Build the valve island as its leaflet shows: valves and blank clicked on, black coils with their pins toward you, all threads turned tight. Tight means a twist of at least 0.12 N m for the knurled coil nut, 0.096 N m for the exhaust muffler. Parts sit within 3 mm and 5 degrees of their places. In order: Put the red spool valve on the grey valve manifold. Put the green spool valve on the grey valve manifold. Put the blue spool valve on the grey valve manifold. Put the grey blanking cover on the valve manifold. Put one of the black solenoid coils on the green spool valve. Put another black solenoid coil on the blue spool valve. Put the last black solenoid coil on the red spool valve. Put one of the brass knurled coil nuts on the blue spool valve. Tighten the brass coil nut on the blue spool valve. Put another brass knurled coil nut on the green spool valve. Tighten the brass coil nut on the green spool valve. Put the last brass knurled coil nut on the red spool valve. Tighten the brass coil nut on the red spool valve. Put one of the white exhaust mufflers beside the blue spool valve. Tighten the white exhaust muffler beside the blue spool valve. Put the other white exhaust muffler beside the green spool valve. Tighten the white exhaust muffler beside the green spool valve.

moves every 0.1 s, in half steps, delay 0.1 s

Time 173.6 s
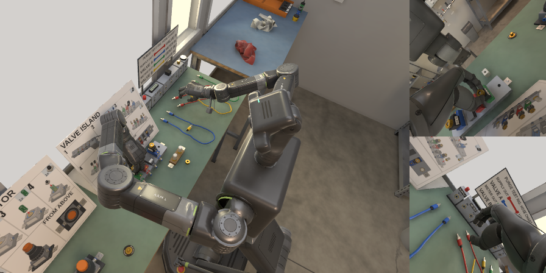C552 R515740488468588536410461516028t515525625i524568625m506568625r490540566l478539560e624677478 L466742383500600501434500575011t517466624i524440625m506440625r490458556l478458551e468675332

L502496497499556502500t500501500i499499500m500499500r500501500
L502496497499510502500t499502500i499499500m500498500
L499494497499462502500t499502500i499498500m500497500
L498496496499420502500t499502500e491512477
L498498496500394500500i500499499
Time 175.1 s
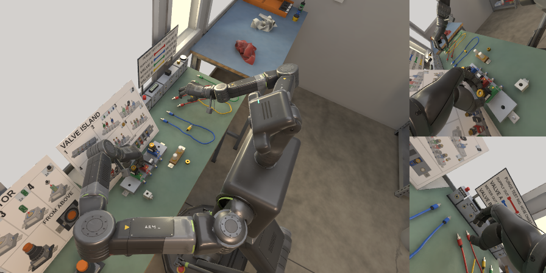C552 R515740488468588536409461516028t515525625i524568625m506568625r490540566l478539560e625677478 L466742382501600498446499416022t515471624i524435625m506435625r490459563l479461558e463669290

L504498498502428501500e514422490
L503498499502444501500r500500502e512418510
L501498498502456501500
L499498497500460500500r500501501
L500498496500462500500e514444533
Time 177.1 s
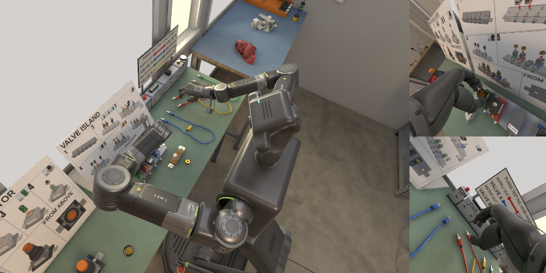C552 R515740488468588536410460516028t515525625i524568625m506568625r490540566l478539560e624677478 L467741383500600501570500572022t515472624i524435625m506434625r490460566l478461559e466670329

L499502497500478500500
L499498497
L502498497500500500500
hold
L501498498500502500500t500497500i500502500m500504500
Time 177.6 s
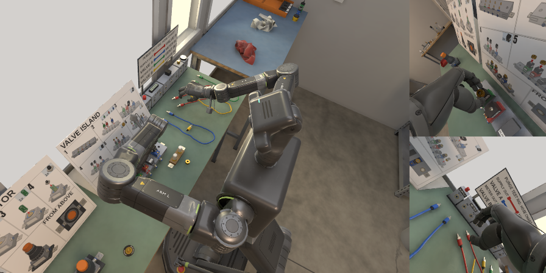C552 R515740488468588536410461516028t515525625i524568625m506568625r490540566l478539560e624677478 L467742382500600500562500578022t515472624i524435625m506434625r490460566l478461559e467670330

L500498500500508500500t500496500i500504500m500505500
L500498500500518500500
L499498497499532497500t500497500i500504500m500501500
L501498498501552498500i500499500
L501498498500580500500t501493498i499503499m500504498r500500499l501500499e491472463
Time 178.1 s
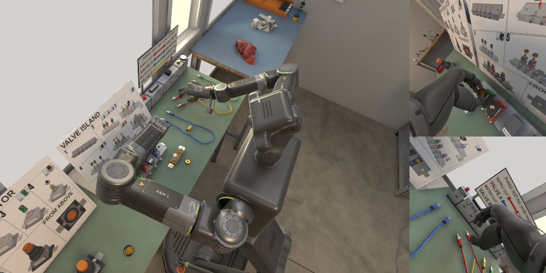C552 R515740488468588536410461516028t515525625i524568625m506568625r490540566l478539560e624677478 L467742383501600500582499557015t515468624i524437625m506438625r490460566l478461559e466668328

L499498497500602500500t501486495i499507497m500508496r500500497l501500497
L499498497500612500500t502481493i499510497m500511496e487464427
L499496497502616501500m500510496r500500497
L499496497502616501500r500500497l500500498e493474405
L501498498501614498500l500500498
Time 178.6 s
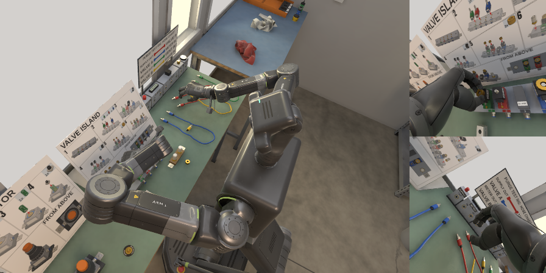C552 R515740488468588536410460516028t515525625i524568625m506568625r490540566l478539560e624677478 L467742382500600499594500465011t516466624i524440625m506440625r490460562l479460555e463661309

L501498498501616498500r500500497l500499498e504478402
L501498498501614498500t501482493r500500497l501499498
L501498498500604500500
L503498499501594498500r500499498l500499498e515452481
L503498499503576499500
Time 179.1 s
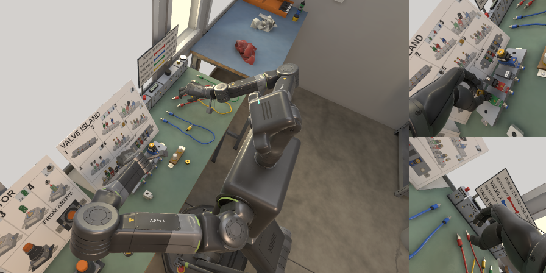C552 R515740488468588536409461516028t515525625i524568625m506568625r490540566l478539560e625677478 L467742382500600498537498407011t516466623i524440625m506439625r490460559l479459553e465653293

L503498499503552499500
L503498499503536499500t500482494r500499498l500499499e514454530
L503498499500530500500e507474522
L502498501500530500500
L502498501500530500500r499498499
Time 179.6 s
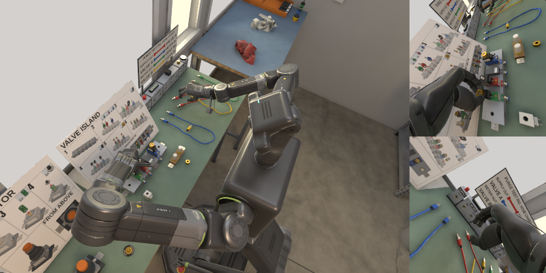C552 R515740488468588536410460516028t515525625i524568625m506568625r490540566l478539560e624677478 L467742382500600499503499400011t515466624i524440625m506440625r490459556l478458551e467645297

L500498500501530498500
L501498498500532500500e483580460
L501498498500544500500
L500498500500560500500
L500498500501572498500
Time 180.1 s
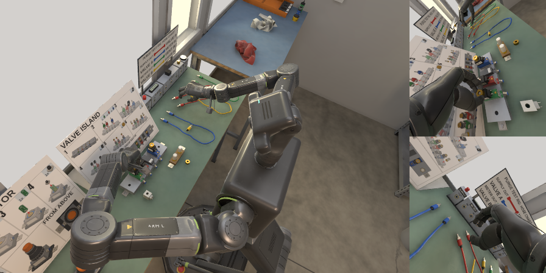C552 R515740488468588536410461516028t515525625i524568625m506568625r490540566l478539560e624677478 L466742382500600499463499407011t515466624i524440625m506440625r490457556l478458551e463664289

L500498500501586498500e490562534
L500498500500602500500
L502498501500614500500e494536587
L502498501500618500500
L502498501500616500500e505510613
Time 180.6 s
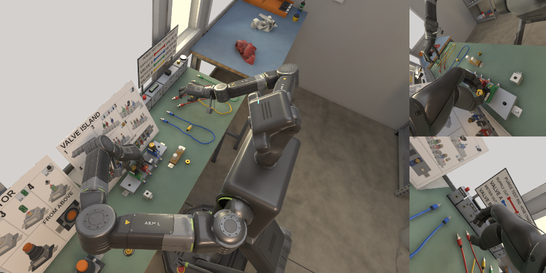C552 R515740488468588536410461516028t515525625i524568625m506568625r490540566l478539560e625677478 L466742382500600501404500472011t516466624i524440625m506440625r490457556l478458551e462676304

L503498499500618500500
L503498499497616501500
L503498499497618501500e524496599
L503498499499616502500
L503498499499616502500e524482570
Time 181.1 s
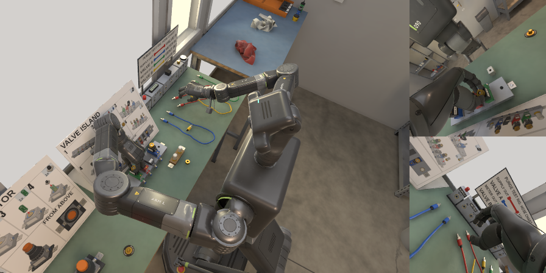C552 R515740488468588536409461516028t515525625i524568625m506568625r490540566l478539560e624677478 L466742383501600501424500565011t517466624i524439625m506440625r490457556l478458551e466676328

L503498499498602503500
L502498497498582503500
L502498497499552502500
L499498497499524502500
hold
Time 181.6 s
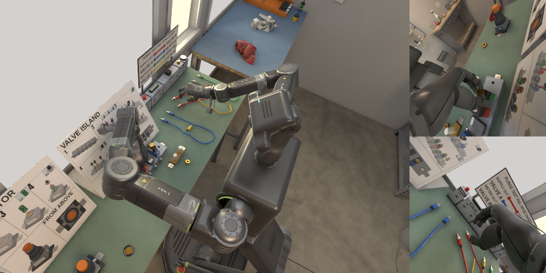C552 R515740488468588536410461516028t515525625i524568625m506568625r490540566l478539560e624677478 L467742383501600501465500594011t519465624i524438625m506441625r490457556l478458551e468674335

L499498497499502502500t496483493
hold
Lt497488496i499506498m500505498
Lt499497500i500501500m500501500
Lt500501500i500499500m500499500
Lt500501500i500499500m500498500
Lt500502500i500498500m500498500
Lt500502500i500497500m500497500
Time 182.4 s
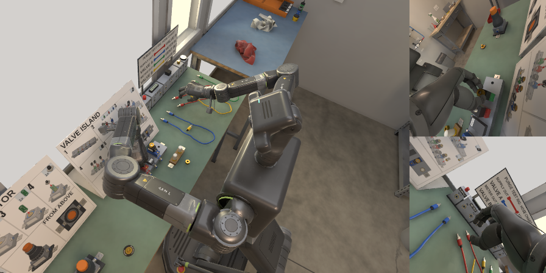C552 R515740488468588536410461516028t515525625i524568625m506568625r490540566l478539560e624677478 L467742383500600500465500594016t519468624i525436625m506438625r490457556l478458551e469674335

Lt499506500i500495500m500494500r500501502l500501501
Lt497505500i499497500m501494500r501503503l501502505
Lt497504500m501496500r500502506l500501503
Lt497502500r500501504l501502505
L502496497500496500500l500501504
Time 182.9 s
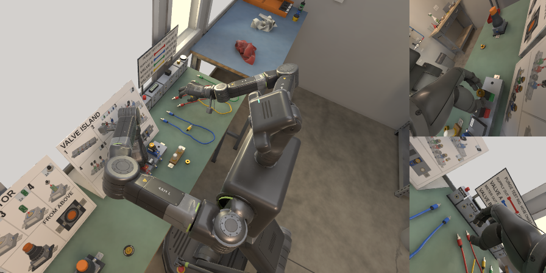C552 R515740488468588536410461516028t515525625i524568625m506568625r490540566l478539560e624677478 L467742383500600500465500594026t516473624i524432625m507432625r490460561l478460555e469674335

L501494498500482500500r500500502
L499494497500462500500r500500502e498500496
L498496499500430500500r500500502l501500501
L500498500502404501500r500500502l501500501
L500500500502394501500r500500502e482514448
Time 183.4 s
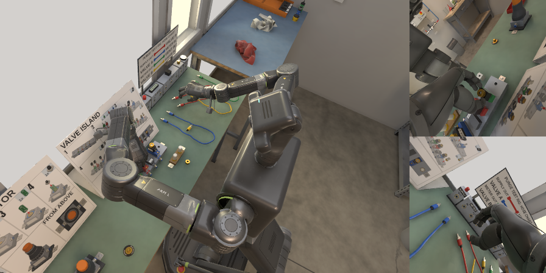C552 R515740488468588536410461516028t515525625i524568625m506568625r490540566l478539560e624677478 L467742383499600500422499563026t515474624i524433625m507432625r490460564l479461559e467676331

L499498497500392500500r500500502
L498498496501392498500e479502422
L498498496503390499500
L498498496502390501500
L500498496501396498500e490492401
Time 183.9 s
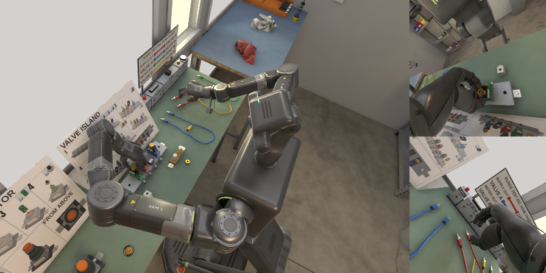C552 R515740488468588536410461516028t515525625i524568625m506568625r490540566l478539560e624677478 L466742383499600499402499483026t515474624i524433625m507432625r490460566l479461559e462677311

L502500497503414499500
L501500498503438499500
L501500498503466499500
hold
hold
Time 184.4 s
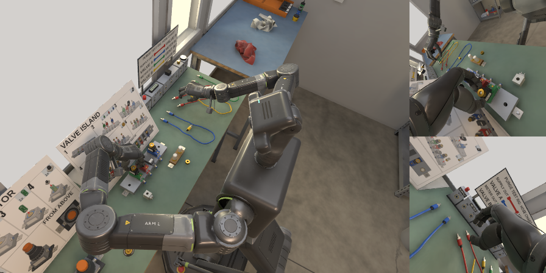C552 R515740488468588536410461516028t515525625i524568625m506568625r490540566l478539560e624677478 L466742383500600500420500440026t515474624i524433625m507432625r490460566l479461559e462675299

L499498494m500501500
L498498492499500502500t500494500i500506500m500506500
Lt500492500i500508500m500508500
L500498496502504501500t500490498i499504499m499504499r500500499l500500499
L499500497502512501500t502480492i498509496m499508496r500500497l500500498
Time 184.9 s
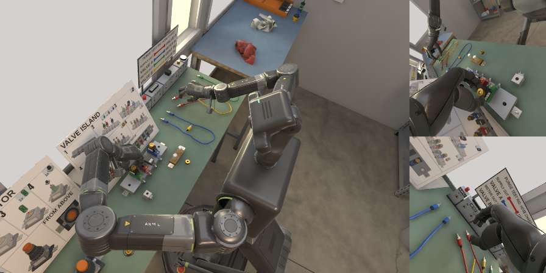C552 R515740488468588536410461516028t515525625i524568625m506568625r490540566l478539560e624677478 L466742382500600500420500441015t515467624i524436626m506438625r490460566l479461559e462675298

L498500499500522500500t503471486i498515494m499512493l500500497
L500498500500542500500t503474488i498516494r500500497e499502542
L502496501500562500500t502480492i498514496m500510496r500500497l501499498
L504496500500582500500l501499498
L506496499500596500500t499476489i497516494m500510495r500500497l501499498e510506592
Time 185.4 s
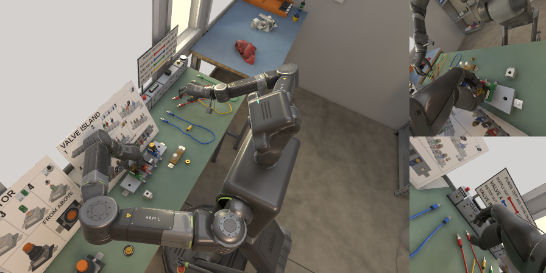C552 R515740488468588536409461516028t515525625i524568625m506568625r490540566l478539560e625678478 L466742383500600501401500487010t520464623i524436625m506441623r490460561l479460555e462677309

L505498496499602502500t498472487i497518493m500511495l500500498
L505496496499600502500t497469484i497520492m500511494r500499497l500500498e518492586
L504496493497588501500t495469484l500500498
L503496492497568501500t492469484i498521492m500508495r500499498l500499498
L501496491499538502500t490470484
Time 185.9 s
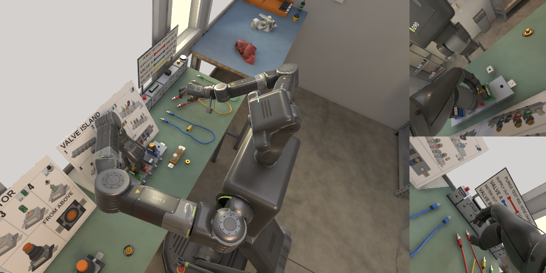C552 R515741489468588536410461516028t515525625i524568625m506568625r490540566l478539560e625677478 L466742383500600501415500552007t526463622i522436625m505446622r490459557l479459552e466677327

L501496491500516500500t488470484m500505497r499499499l500499499
Lt488469484i499522491m501503499
Lt487469484m501501500r500499499
hold
Rt500498500i500502500m500502500 Lt499484493i499512496m500501499
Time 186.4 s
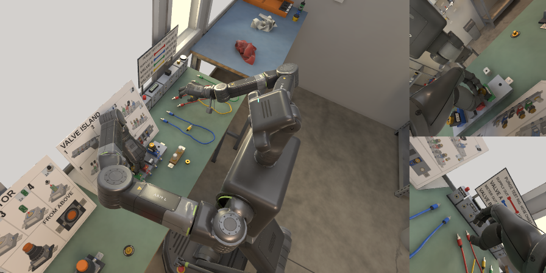C552 R515740488468588536410461516028t515525625i524568625m506568625r490540566l478539560e624677478 L467742383501600501419500558000t510455619i523437625m506446622r490458556l478458551e466676328

Lt509508503i499498500
Lt513514506i499495501m499502499r499500500
Lt512514505i499494501m499501498
Lt510513505i499495501m499500499
Lt510513504i499496500m500499499
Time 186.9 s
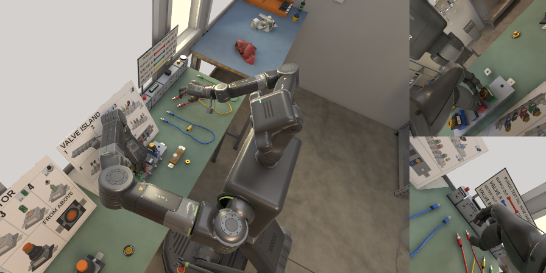C552 R515740488468588536410460516032t515523625i524570625m506570625r490540566l478539560e624677478 L468741383501600501419500559002t510456619i522434625m505444622r490458556l478458551e466677329

Lt510521505i500495500m500493501r500502503l501502502
Lt511525506i501498500m501491503r500502506l501502503
Lt512527506i502500500m501491503l501502506
Lm501494502r500500503
R502494494 L498492499t497499500r500500502
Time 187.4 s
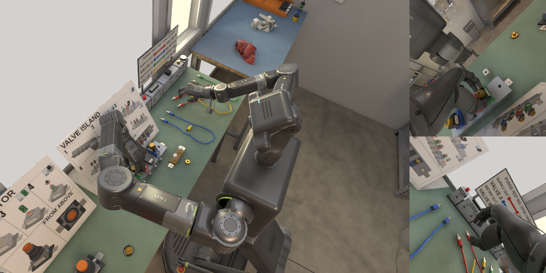C552 R514740488468588536409461516032t515523625i524570625m506570625r490540566l478539560e624677478 L466742382501600501419500558036t521483625i523431625m506434625r490460562l479461557e466677328

R502486482498498499500 L501476498501498503500t494492499r500500502l500500502
R495482456497490498500 L503468485503486507500l500500502e491474466
R482488424499478497500 L500474464510464514500m500499500r500500502e480468420
R471494398502462497500 L497486446519448519500t499498500r500500502e477472378
R467496386507444493500 L497496438526442522500e484476356
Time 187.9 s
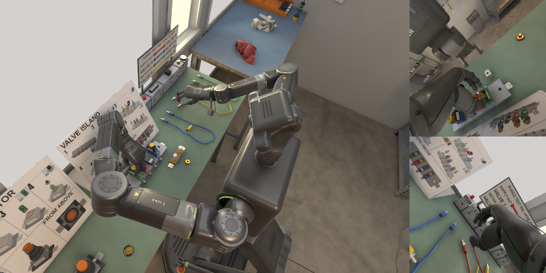C552 R511738472464589529407463499032t515523625i524570625m506570625r490540566l478539560e622677479 L465737376489599508407487535029t515475624i524431625m506432625r490460565l479461559e463671315

R476496389510434485500 L499498440532440521500
R493498400511434479500 L501498443533444519500
R505498408511436476500 L502498446533446515500
R509496416511438476500 L500498445532444509500
R512496419511438476500e457480511 L498498441529442502500
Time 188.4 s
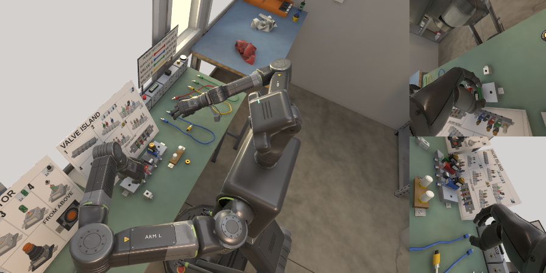C552 R509738450467592520416480450032t515523625i524570625m506570625r490540566l478539560e613673482 L464737364469592522405471486028t515475625i524431625m506431625r490460566l479461559e465670279

R518498421510436473500e450484511 L496500436528438497500e551510373
R526498416508430469500e439486510 L495500430529432495500e564512375
R531496415505426467500 L494498429525428490500e572510382
R533496416502426468500 L494498432520428484500
R532498421500426471500 L494500436516432482500
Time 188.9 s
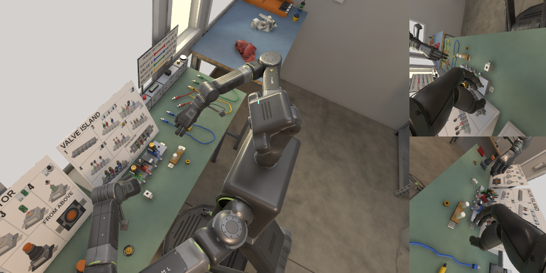C552 R516738429482598510456501410032t515523625i524570625m506570625r490540566l478539560e597669484 L463737347461590521429485431028t515475625i524431625m506431625r490460566l479461559e480673250

R530500424500424471500 L495504442516438486500
R527506429497424475500 L497510457513454492500
R524514434495424478500e387498484 L497516475509472497500
R519532445494432484500 L499514487506488499500
R511548457495444490500
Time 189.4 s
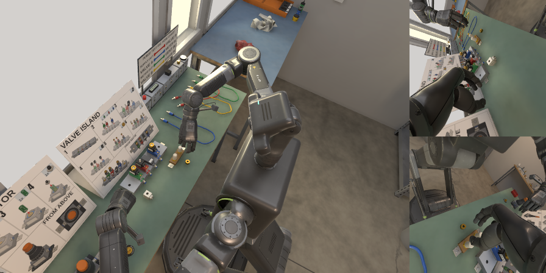C552 R523743411499600501524502403032t515523625i524570625m506570625r490540566l478539560e571668481 L462740337461591517457498410028t515475625i524431625m506431625r490460566l479461559e492676238

R507548474496464495500
R505540489498482499500
R503524499
hold
R502500501500500500500
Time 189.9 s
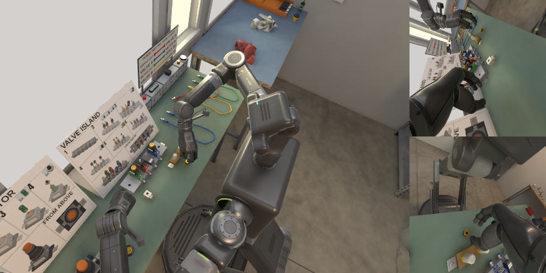C552 R524750408500600500536500407032t515523625i524570625m506570625r490540566l478539560e563673479 L462740337461591517457498410028t515475625i524431625m506431625r490460566l479461559e492676238

hold
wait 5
L502498504
R502498501
hold
hold
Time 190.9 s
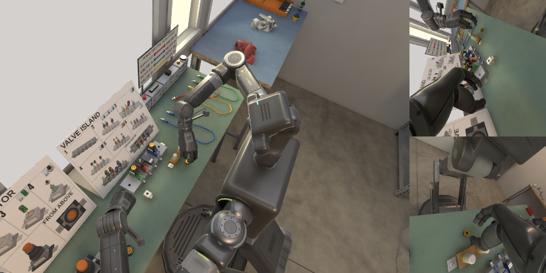C552 R524750408500600500536500407032t515523625i524570625m506570625r490540566l478539560e563673479 L462740338461590517457498410028t515475625i524431625m506431625r490460566l479461559e492676238

R503514499
R503530499
R502544501e489516495
R502546501
R502542501
R502536501t500504500i500497500m500497500
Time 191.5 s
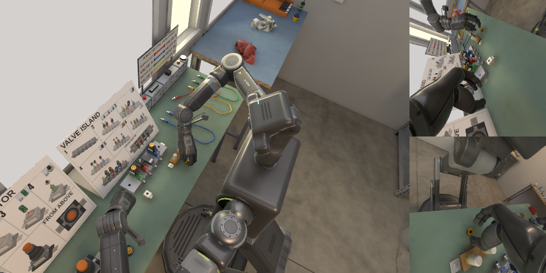C552 R524758408500600500536500407032t515523625i524570625m506570625r490540566l478539560e560677478 L462740338461590517457498410028t515475625i524431625m506431625r490460566l479461559e492676238

R500524500t500509500i500491500m500491500
R502518501t500503500i499498500m500499500
R502510501t501509498i499495499m500496498r500500499l500500499
Rt500503500i500496500m500496500r500500501l501500500
Rt500503500m500495500r500500501
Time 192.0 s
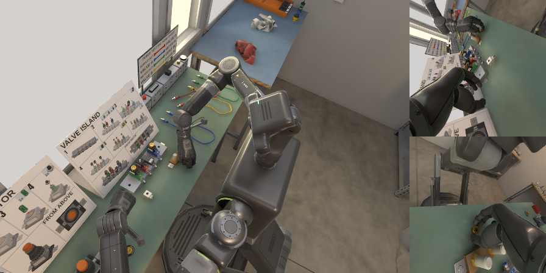C552 R524763408500600500536500407019t515531624i523564625m506565625r490540566l478539559e560680478 L462740338461590517457498410028t515475625i524431625m506431625r490460566l479461559e492676238

Rt500500501i500496500
Rt500504499i499498499m500499499r500500499
Rt501512496i499495498m500496498r500500497l500500498
Rt502520493i498492497m500492496l500500497
R502502501500500500500t502521493i499491497r500500497
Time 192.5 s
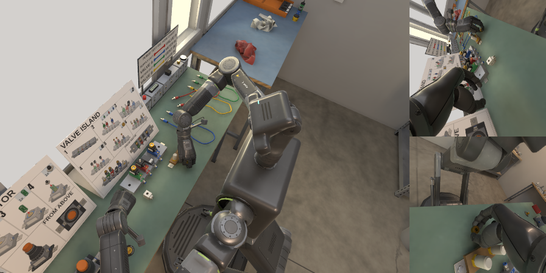C552 R524763408500600500536500407013t515533624i524561625m506562625r490540564l479539558e560680478 L462740338461591517457498410028t515475625i524431625m506431625r490460566l479461559e492676238

Ri499490497m499491496r500500497l501500497
Rr500500497
Ri498490497m499490496r500500497l501501498
R502494501r500500497l500500498
R502480501
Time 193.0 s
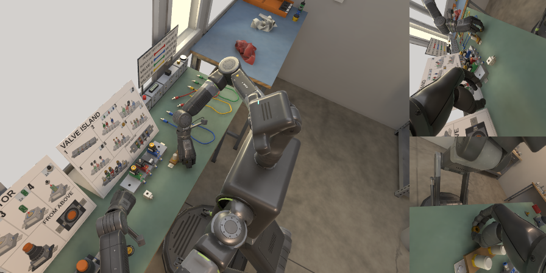C552 R524763408500600500536500407012t516534624i524560625m506561625r490540560l479540554e560680478 L462740338461590517457498410028t515475625i524431625m506431625r490460566l479461559e492676238

R499464502t501515494i499492497m500492497r500501497l500500498
R499452502500498500500t501512496i499494498m500494498l500501498
R494442498500494500500e498468499
R489432495501488503500t501513496r499501499l500501499e494460498
R475422491501478510500m500493497l500501499e482460491
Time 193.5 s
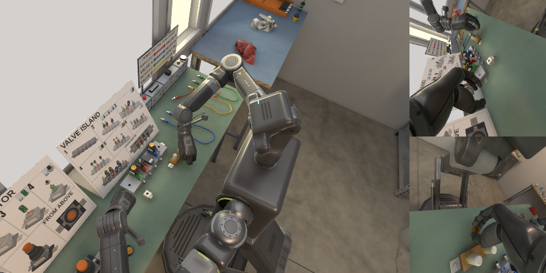C552 R523753408500600500538500408013t515533624i524560625m506562625r490541557l479540552e560673478 L462740338461590517457498410028t515475625i524431625m506431625r490460566l479461559e492675238

R461418487502464523500e475458486
R449424483503452535500r500501499l500501499e470458483
R447444482508448543500e466462478
R441464481514442545500
R430476479520438539500
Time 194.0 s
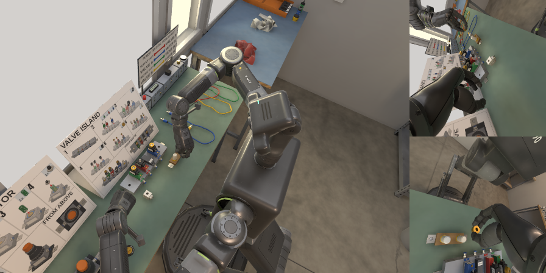C552 R511736404474596500566518427013t515533624i524560625m506562625r490542556l478542551e553664474 L462740338461590517457498410028t515475625i524431625m506431625r490460566l479461559e492675238

R418486476524430525500
R406490472528426509500e393478412
R404496471528426490500t502514496i499493498r500501500e385484387
R412498474526434471500t502516495m500491497
R423496479519440460500t502518494i498491497m499490496
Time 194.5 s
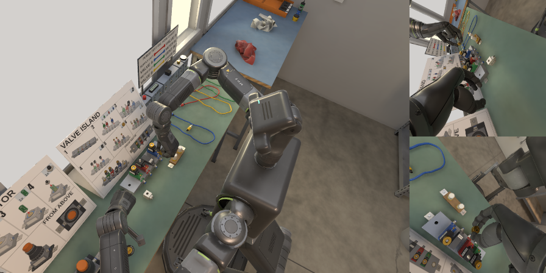C552 R489733398465594499593534484013t515533624i524560625m506562625r490543556l478542551e527660451 L462740338461591517457498410028t515475625i524431625m506431625r490460566l479461559e492675238

R431496481514446457500t502519493
R435500482509448460500e433550368
R442508484507454471500e452562383
R457518489505464482500e471560412
R481526497503480492500e486544452
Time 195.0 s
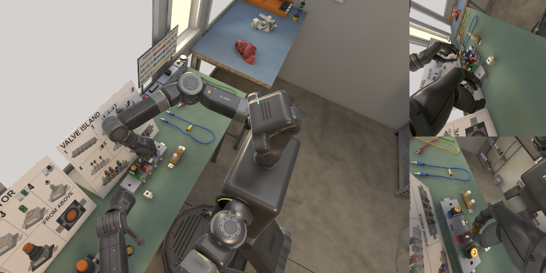C552 R473734393498600499596502529012t515534624i523560625m505562625r490543556l478542551e512673422 L461740338461591517457498410028t515475625i524431625m506431625r490460566l479461559e492676239

R496524502e496530483
R502514504t502516494i499492497m500491496
Rt501512496i499494498m500493497
hold
hold
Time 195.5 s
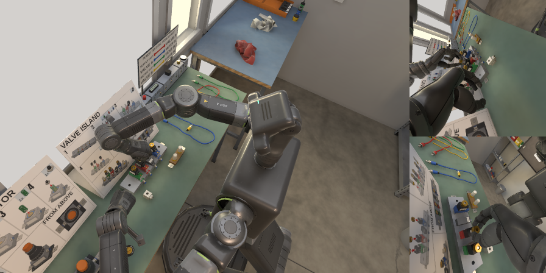C552 R471738392500600500594500534012t515533624i523560625m505561625r490543556l478542551e512676420 L462740338461591517457498410028t515475625i524431625m506431625r490460566l479461559e491675239

hold
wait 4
R504496500
hold
hold
hold
